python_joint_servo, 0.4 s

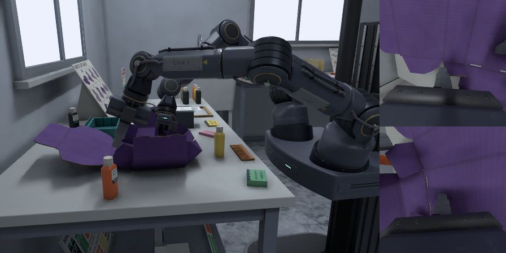R joints -15 54 0 77 11 35 8, 600 34 16, 21 49 -85, -1 -86 -50, 0. L joints 1 63 39 49 -66 67 -57, 718 100 89, 40 0 -92, -92 1 -40, 0. Torso joints 394. Base. Camera 663 909 353, -17 -95 -27, -98 18 0
right.servo_j([-0.260, 0.938, 0.005, 1.347, 0.186, 0.611, 0.147])
right.gripper.move(0.000)
left.servo_j([0.018, 1.092, 0.687, 0.862, -1.146, 1.172, -0.988])
left.gripper.move(0.000)
torso.move(0.394)
base.move(0.000, 0.000, 0.000)

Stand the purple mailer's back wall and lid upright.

right.servo_j([-0.260, 0.950, 0.000, 1.346, 0.183, 0.604, 0.148])
left.servo_j([0.041, 1.015, 0.692, 0.998, -1.106, 1.204, -0.932])
